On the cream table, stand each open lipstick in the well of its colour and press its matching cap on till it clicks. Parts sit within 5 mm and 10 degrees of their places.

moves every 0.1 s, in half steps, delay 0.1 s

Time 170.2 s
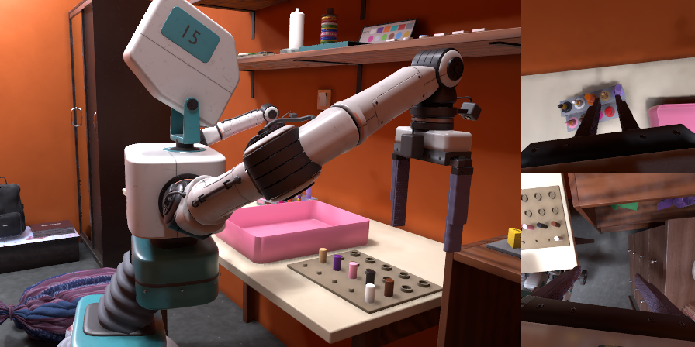C510 R567555435500600500530500405128e507520404 L536572695542586528555500416035e441541655

L516496392497516501500
L516502392498516499500
L515504394498516499500
L515506394497516501500
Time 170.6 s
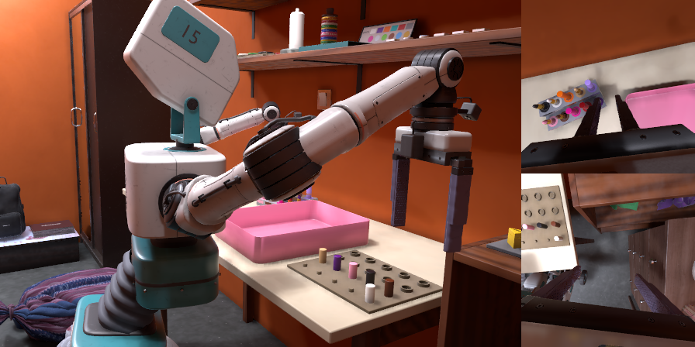C510 R567555435500600500530500405128e507520404 L539572671545586523545500411035e438541655

L516508392499518502500e511490497
L516508392499518502500
L516508392498516499500
L514510391497516501500
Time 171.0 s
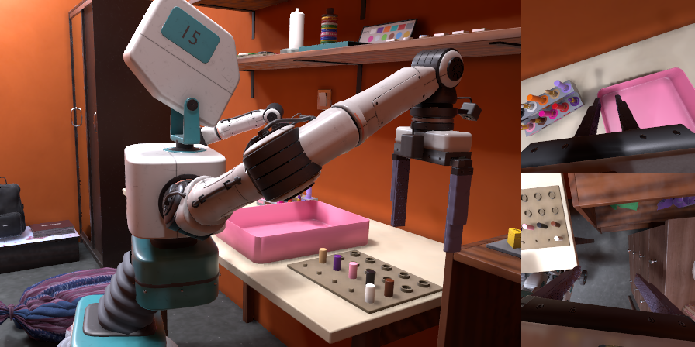C510 R567555435500600500530500405128e507520404 L542573647547586517533501406035e441539654

L514508391499516502500
L515508394500516500500e535482490
L515510394498516499500
L515508394498516499500
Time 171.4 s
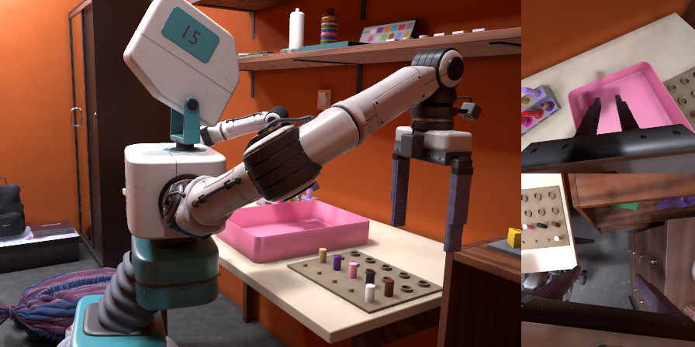C510 R567555435500600500530500405128e507520404 L545575624549586512522501402035e448537652

L515508394500518500500
L515508394500518500500
L515510394497516501500e557482472
L515510394497516501500e557478467
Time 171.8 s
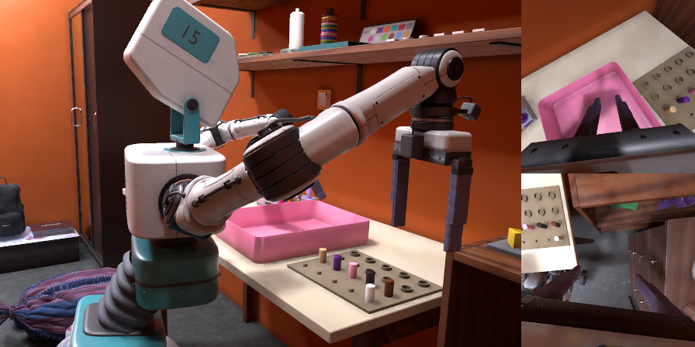C510 R567555435500600500530500405128e507520404 L548577600550586505509501400035e460534648

L515508394500516500500
L513508393500516500500
L515508394498516499500
L515508394498518499500
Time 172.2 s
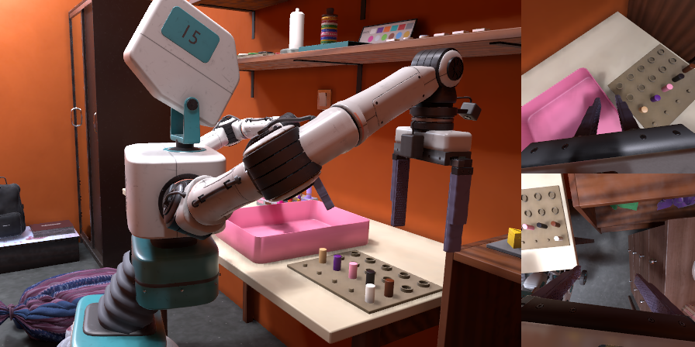C510 R567555435500600500530500405128e507520404 L551579577550587499498500400035e473530640

L515508394500518500500e559488443
L514508391500516500500e557486438
L513508393498516499500e553492436
L515510394498516499500e550498434
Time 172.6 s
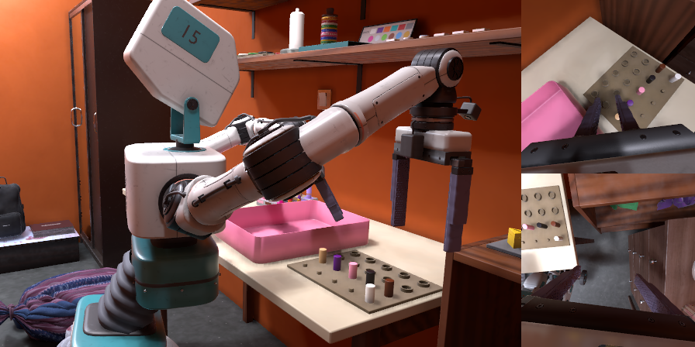C510 R567555435500600500530500405128e507520404 L555581553549587493485501401035e487527627

L515512394498516499500e546498429
L515514394500516500500
L515514394500516500500
L515516394498516499500
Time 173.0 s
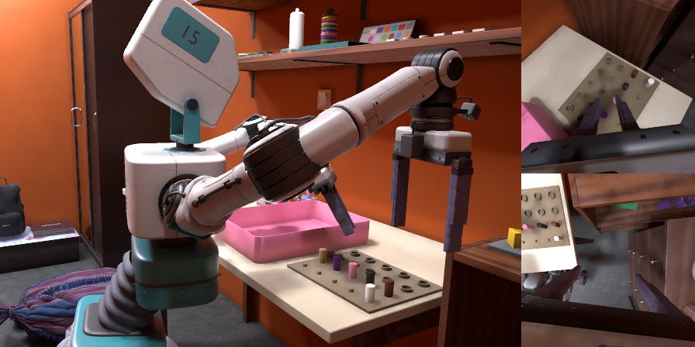C510 R567555435500600500530500405128e507520404 L558584530548587487474500404035e497527611

L514520396499516497500
L513526398499516497500
L512532399498518499500e521520425
L511540408498516499500e516522429
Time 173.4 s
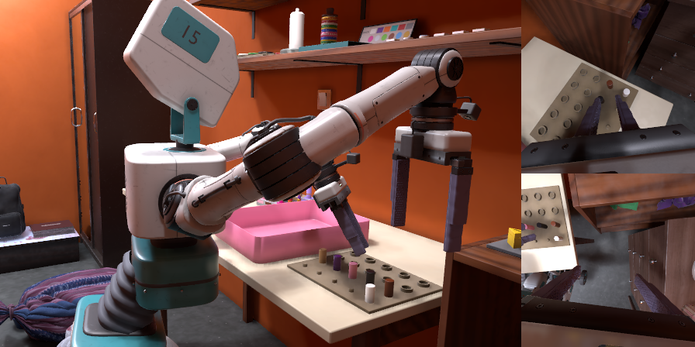C510 R567555435500600500530500405128e507520404 L561589507546587481462500407035e505531593

L511544431498512499500e512526445
L508540456498510499500
L503524481
hold
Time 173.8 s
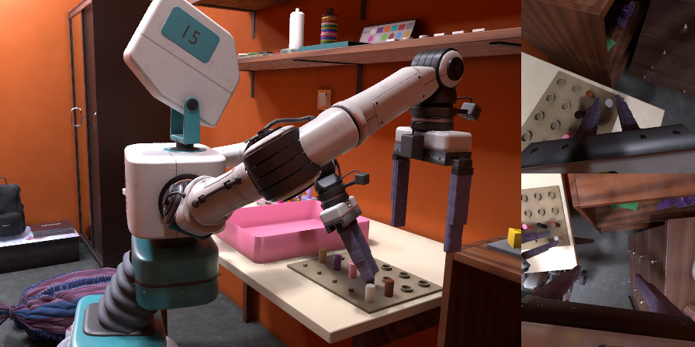C510 R567555435500600500530500405128e507520404 L562597493544587477454500411035e508536580

hold
L500500500
L500504500
L500520500
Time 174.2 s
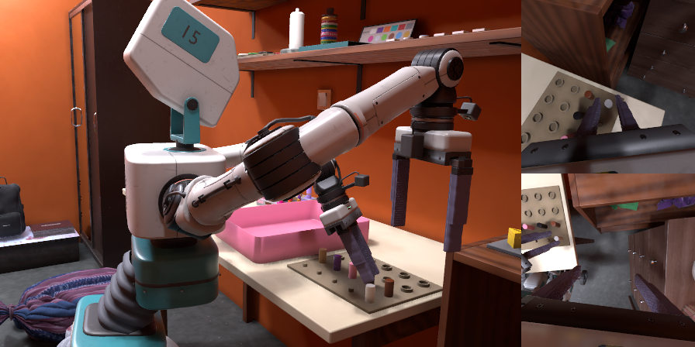C510 R567555435500600500530500405128e507520404 L562598493544586477454500411035e508536580

L500536500
L501544498
L500542500
L500526500
